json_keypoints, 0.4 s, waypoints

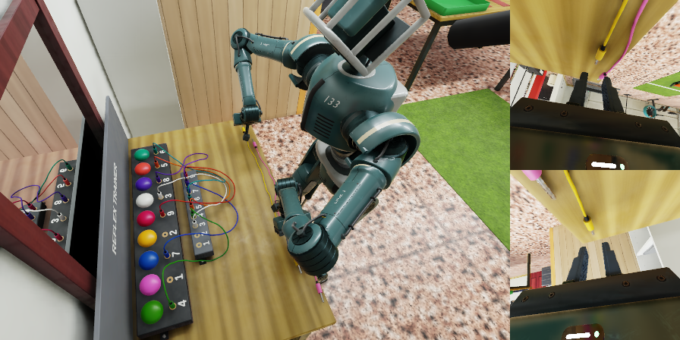R 253 -371 68, -3 -67 -74, 100 -7 2, 25. L 252 276 67, -1 68 -74, -100 -4 -3, 25. Base. Camera 511 611 930, -20 -61 -76, -96 29 2
{"right": {"points": [256.6, -290.4, 156.9, 230.5, -369.3, 67.6, 275.2, -372.4, 68.5]}, "left": {"points": [252.4, 194.8, 155.8, 229.2, 275.1, 66.9, 274.0, 276.8, 68.0]}, "base": [0.0, 0.0, 0.000]}

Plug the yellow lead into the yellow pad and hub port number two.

{"right": {"points": [255.2, -285.9, 102.4, 228.4, -368.6, 16.7, 273.1, -371.1, 16.9]}, "left": {"points": [250.6, 190.9, 102.8, 228.2, 275.2, 17.4, 273.1, 275.2, 17.4]}, "base": [-0.2, 0.1, 0.000]}
